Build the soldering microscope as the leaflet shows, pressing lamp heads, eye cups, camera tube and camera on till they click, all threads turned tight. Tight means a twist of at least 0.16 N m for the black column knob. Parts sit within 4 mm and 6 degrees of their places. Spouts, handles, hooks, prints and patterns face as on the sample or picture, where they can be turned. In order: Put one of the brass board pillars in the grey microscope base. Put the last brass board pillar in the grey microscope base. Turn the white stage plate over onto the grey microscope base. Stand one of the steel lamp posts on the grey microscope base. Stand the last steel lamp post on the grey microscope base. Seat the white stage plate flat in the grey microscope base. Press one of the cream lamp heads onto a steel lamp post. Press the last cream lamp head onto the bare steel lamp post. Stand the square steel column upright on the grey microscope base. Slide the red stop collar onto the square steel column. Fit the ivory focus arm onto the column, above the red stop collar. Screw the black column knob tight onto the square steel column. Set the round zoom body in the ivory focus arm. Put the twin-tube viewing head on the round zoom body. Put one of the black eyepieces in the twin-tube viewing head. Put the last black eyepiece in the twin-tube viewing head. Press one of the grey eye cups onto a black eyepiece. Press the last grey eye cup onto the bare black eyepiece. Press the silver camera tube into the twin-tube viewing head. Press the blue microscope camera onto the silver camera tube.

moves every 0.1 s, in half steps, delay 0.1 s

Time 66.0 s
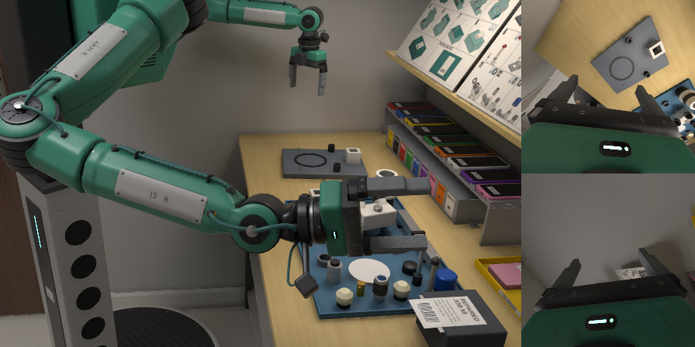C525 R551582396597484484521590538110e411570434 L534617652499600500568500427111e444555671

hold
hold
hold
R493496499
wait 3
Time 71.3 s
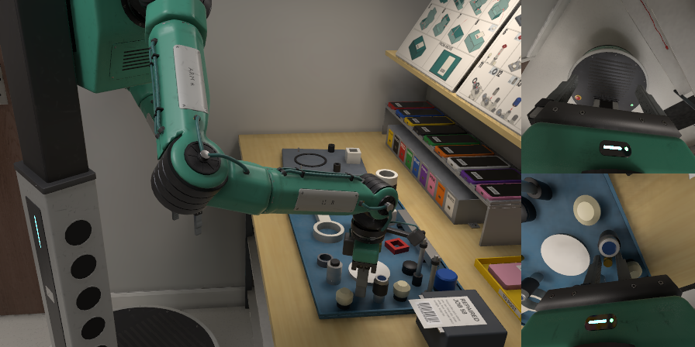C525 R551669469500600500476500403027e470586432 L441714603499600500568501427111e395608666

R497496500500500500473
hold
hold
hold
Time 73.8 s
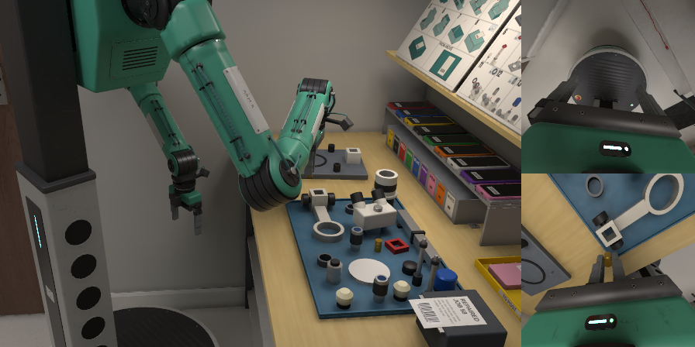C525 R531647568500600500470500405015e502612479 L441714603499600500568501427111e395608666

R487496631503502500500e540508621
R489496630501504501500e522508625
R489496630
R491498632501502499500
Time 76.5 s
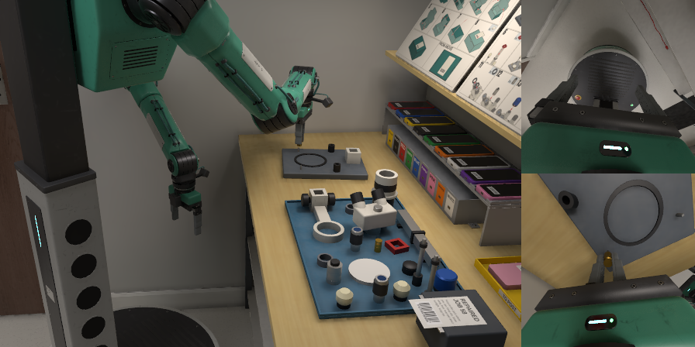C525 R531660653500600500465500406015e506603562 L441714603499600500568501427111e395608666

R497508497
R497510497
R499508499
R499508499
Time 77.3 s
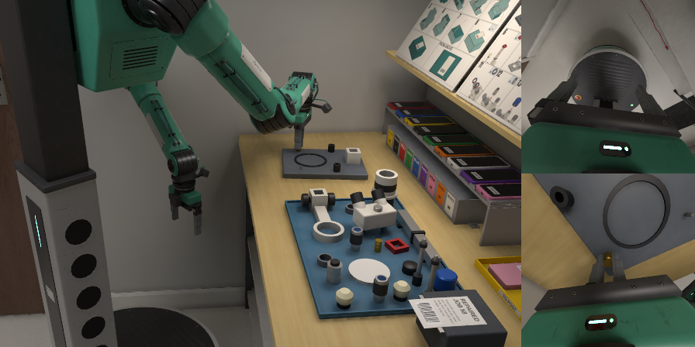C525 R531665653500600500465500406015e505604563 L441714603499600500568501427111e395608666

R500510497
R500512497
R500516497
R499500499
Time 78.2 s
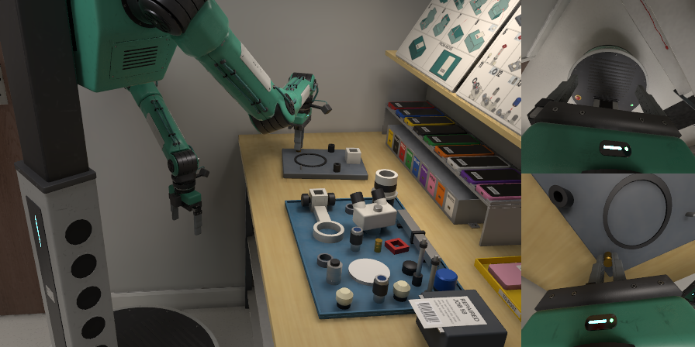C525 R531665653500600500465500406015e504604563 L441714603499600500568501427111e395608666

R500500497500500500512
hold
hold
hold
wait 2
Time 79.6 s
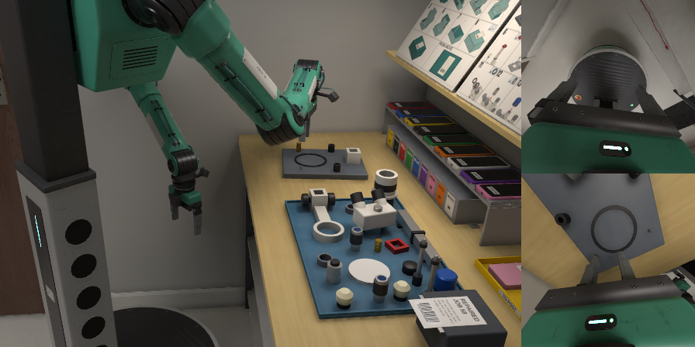C525 R535651639500600501468501405036e509607551 L441714603499600500568501427111e395608666

R532476376500490500500e534508389
R532480376500490500500e528504389
R531482378499490501500e521498391
R529484376499490501500e518492391
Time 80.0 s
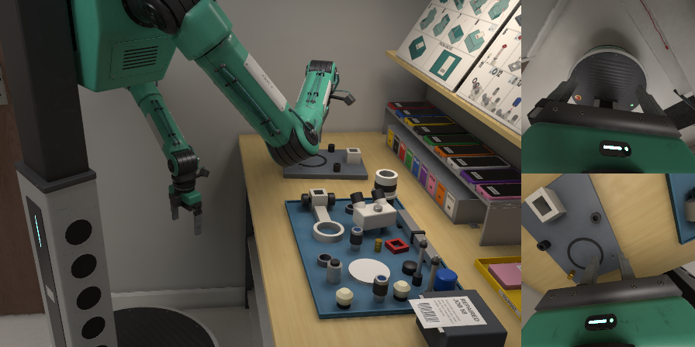C525 R542646612500600501475501403036e516610527 L441714603499600500568501427111e395608666

R532484376499490501500
R532486376500490500500
R531486378500492500500
R531488378497492500500
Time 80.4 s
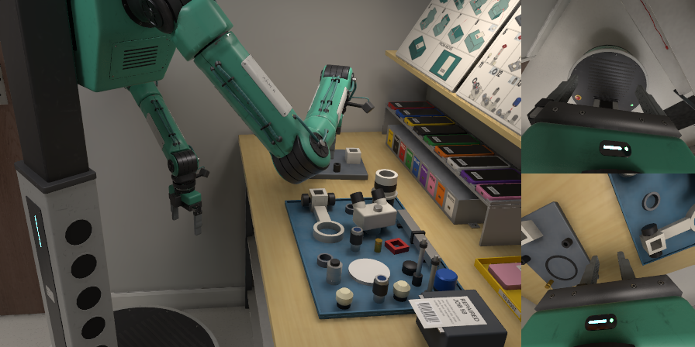C525 R549643585500600501482501402036e519607501 L441714603499600500568501427111e395608666

R531490378497490500500
R531492378500490500500
R531492378500490500500
R529494379500490500500
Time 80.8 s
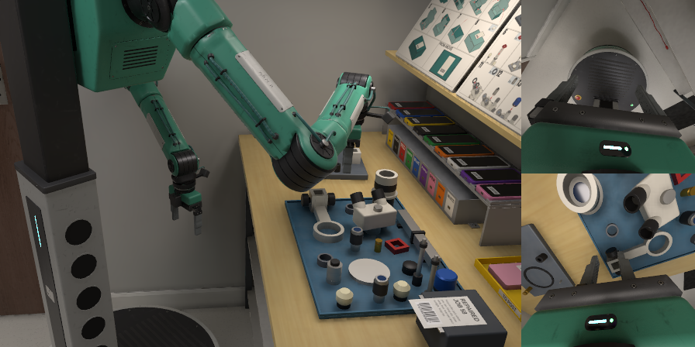C525 R556642558500600501489501401036e518598476 L441714603499600500568501427111e395608666

R529500379500492500500
R531504378500492500500
R529510379497490500500
R528522383497490500500
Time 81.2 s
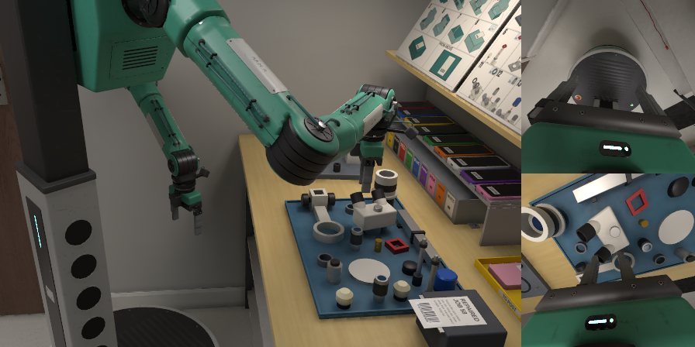C525 R563643532500600501496501400036e515584454 L441714603499600500568501427111e395608666

R527536396500492500500e482448450
R521554420500494500500
R511564450499496499500
R502560477
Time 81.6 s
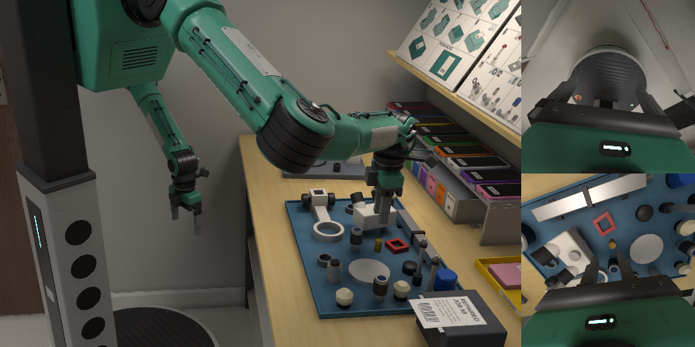C525 R569652512499600501502501400036e511573443 L441714603499600500568501427111e395608666

R498542493
R497518500
hold
hold
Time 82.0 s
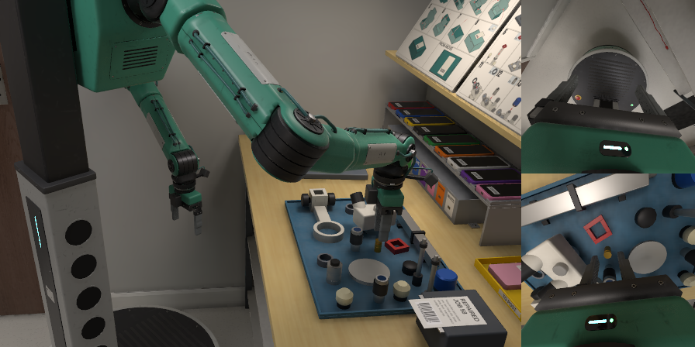C525 R569660510500600500502500400036e509577444 L441714603499600500568501427111e395608666

hold
R497498500
hold
R496498502
R496496502
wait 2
R496516502
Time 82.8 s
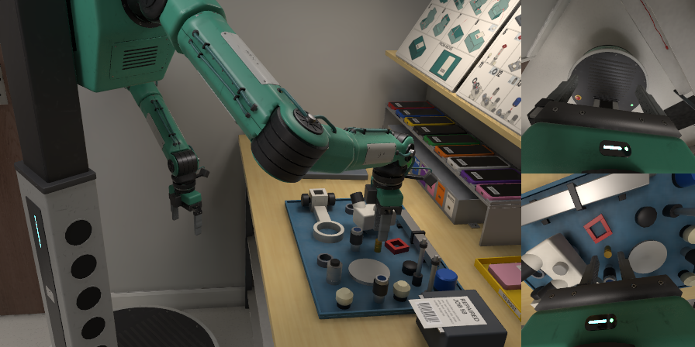C525 R569660510500600500502500400036e509577444 L441714603499600500568501427111e395608666

R496532502
R496538502
R497532500
R497518500
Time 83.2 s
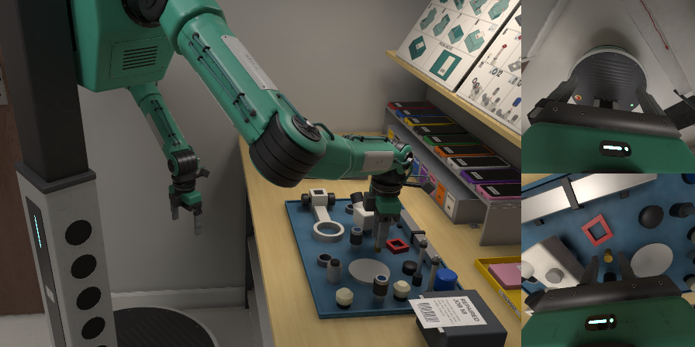C525 R568666510500600500502500400036e508581446 L441714603499600500568501427111e395608666

hold
hold
R499496499500500500464
hold
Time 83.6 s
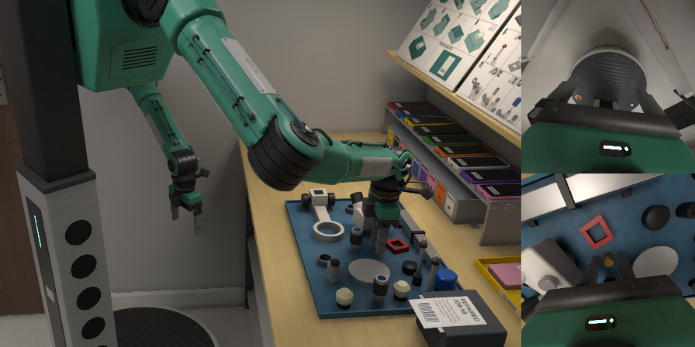C525 R568669510500600500502500400036e507583447 L441714603499600500568501427111e395608666

hold
hold
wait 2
R497476500
R494452503
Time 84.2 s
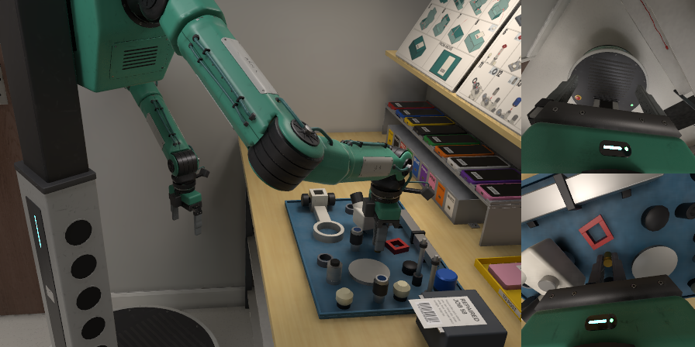C525 R568669510500600500502500400015e507583447 L441714603499600500568501427111e395608666

R486428512
R477410525500498500500
R457412548500496500500
R443428572500496500500
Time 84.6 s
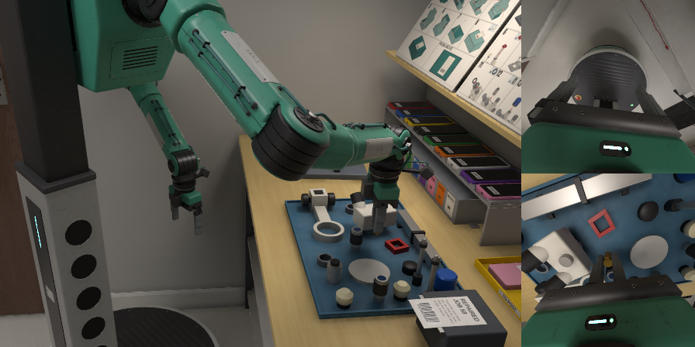C525 R566655513500600500503500400015e509575443 L441714603499600500568501427111e395608666

R437448592500496500500
R439464602500496500500
R441476609501496501500
R442484613501496501500
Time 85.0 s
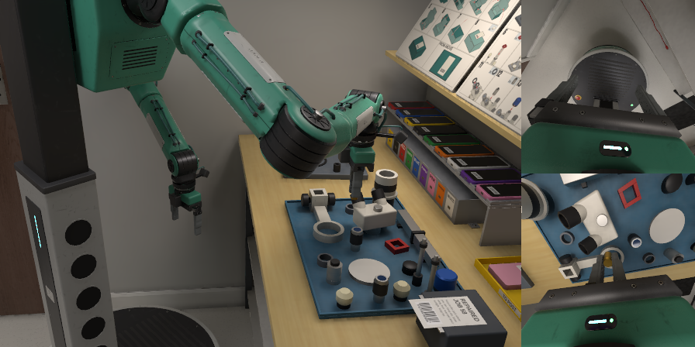C525 R554643532500600500506500400015e513579448 L441714603499600500568501427111e395608666

R446490615500496500500
R449496617500496500500
R451500619501496501500
R455504617503494500500
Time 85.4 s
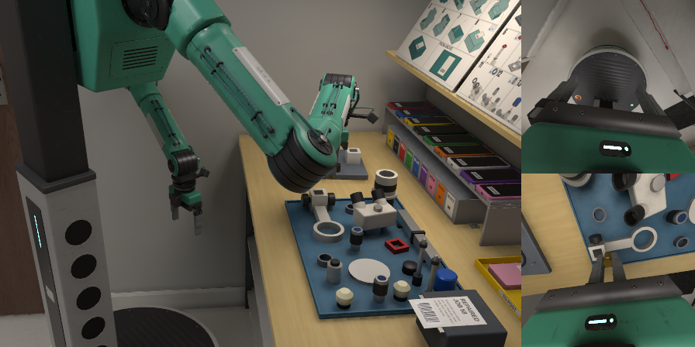C525 R542641557500600500509500400015e516595468 L441714603499600500568501427111e395608666

R458508620501494499500
R462510621500496500500
R466512623500496500500
R471516621500496500500
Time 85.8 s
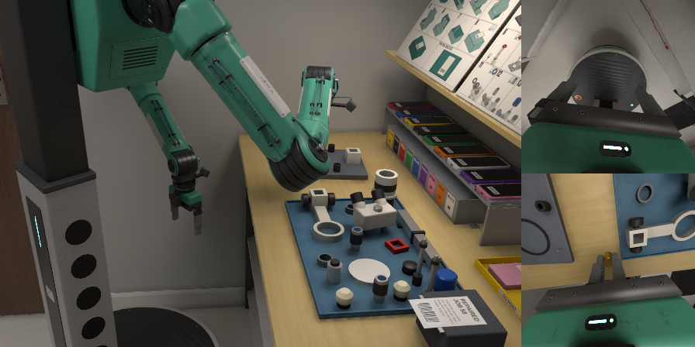C525 R534643583500600500512500401015e517606493 L441714603499600500568501427111e395608666

R479524618501496499500
R486532611503496500500
R495542586
R502552557501498499500
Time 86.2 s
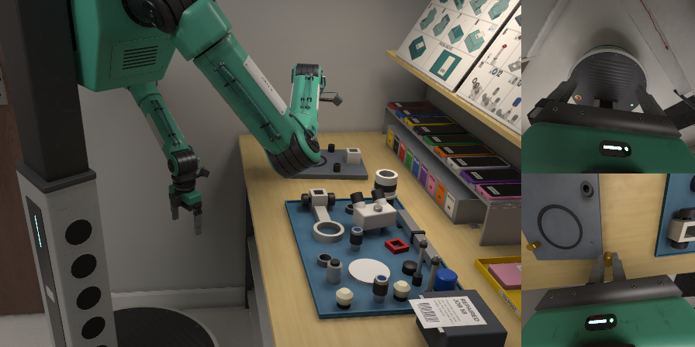C525 R529648609499600500516500401015e515611518 L441714603499600500568501427111e395608666

R504552525
R502544504
R500526497
R498508496
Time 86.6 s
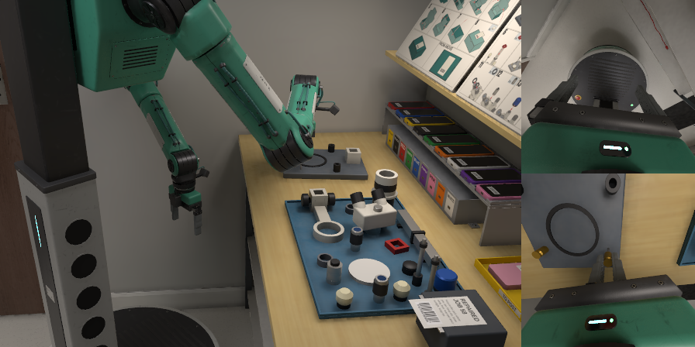C525 R530659617500600500516500401015e513612525 L441714603499600500568501427111e395608666

hold
hold
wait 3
R501498499
hold
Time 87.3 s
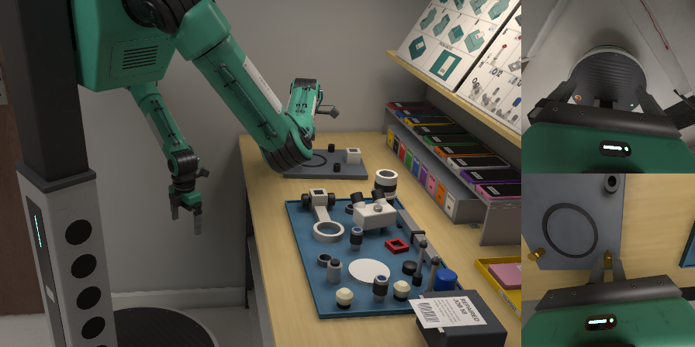C525 R530660617500600500516500401015e512612525 L441714603499600500568501427111e395608666

hold
hold
R496500499
R496502499
R494506500
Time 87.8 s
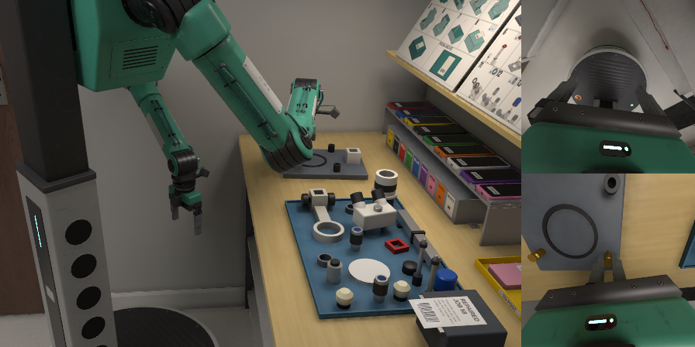C525 R530660617500600500516500401015e512612525 L441714603499600500568501427111e395608666

R497508500
R499510499
R499510499
R497510500
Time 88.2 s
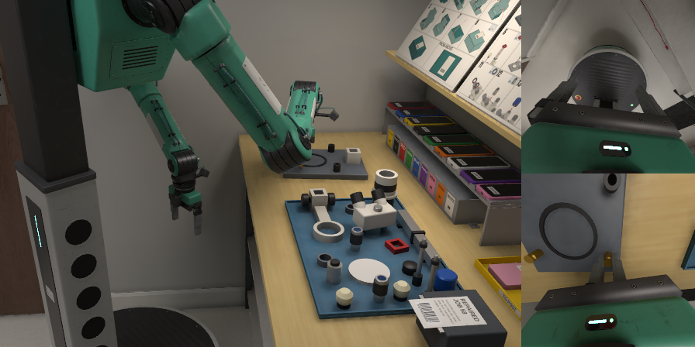C525 R530662617500600500516500401015e512613525 L441714603499600500568501427111e395608666

R497508500
R499508499
R497510497
R499510499
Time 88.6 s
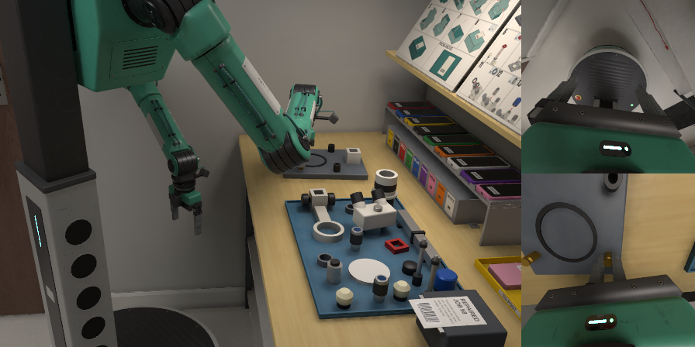C525 R530665617500600500516500401015e511613525 L441714603499600500568501427111e395608666

R499510499
R500498500
R499498499
hold
